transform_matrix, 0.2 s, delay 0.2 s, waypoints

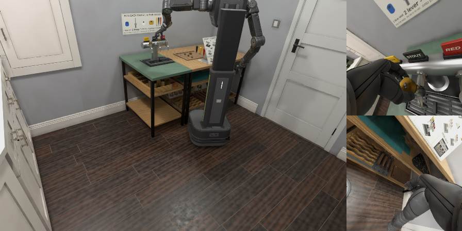R 164 -299 723, -7 -19 -98, 99 13 -10, 81, tips 13 -10 103, 18 89 104, 3 90 105, -11 90 102, -24 88 86. L 438 567 1014, 0 0 -100, -29 -96 0, 29, tips 13 -17 105, 20 -58 106, 4 -58 105, -9 -36 47, -18 -35 42. Base. Camera -1842 671 1515, 83 -11 -55, -10 -99 5
right matrix: -0.150 0.986 -0.072 0.164 0.973 0.134 -0.186 -0.299 -0.174 -0.097 -0.980 0.723; gripper: 0.081; thumb: 0.013 -0.010 0.103; index: 0.018 0.089 0.104; middle: 0.003 0.090 0.105; ring: -0.011 0.090 0.102; little: -0.024 0.088 0.086
left matrix: 0.957 -0.290 0.002 0.438 -0.290 -0.957 -0.001 0.567 0.002 0.001 -1.000 1.014; gripper: 0.029; thumb: 0.013 -0.017 0.105; index: 0.020 -0.058 0.106; middle: 0.004 -0.058 0.105; ring: -0.009 -0.036 0.047; little: -0.018 -0.035 0.042
base: 0.000 0.000 0.000

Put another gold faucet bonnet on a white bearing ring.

right matrix: -0.142 0.988 -0.065 0.164 0.975 0.128 -0.183 -0.299 -0.172 -0.089 -0.981 0.724
left matrix: 0.957 -0.292 0.005 0.438 -0.292 -0.957 0.003 0.569 0.004 -0.005 -1.000 0.998; gripper: 0.015; thumb: 0.013 -0.035 0.101; index: 0.019 -0.048 0.103; middle: 0.005 -0.051 0.102; ring: -0.008 -0.035 0.048; little: -0.018 -0.034 0.043
